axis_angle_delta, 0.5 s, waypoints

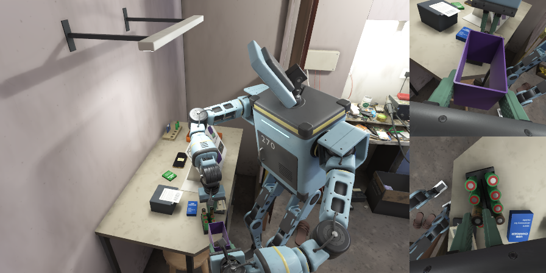R 449 6 92, -1 2 -100, 94 -34 -1, 17. L 530 207 143, -27 -82 -50, -95 32 -1, 59. Base. Camera 833 641 973, -40 -73 -55, -87 49 -1

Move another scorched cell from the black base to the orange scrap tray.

right position: 2.7 -4.7 8.3; rotation: -0.04 0.00 -1.00 7.1; gripper: 0.9
left position: 0.0 0.0 0.0; rotation: -0.78 -0.10 0.61 0.1; gripper: 5.0
base: 0.0 0.0 0.0
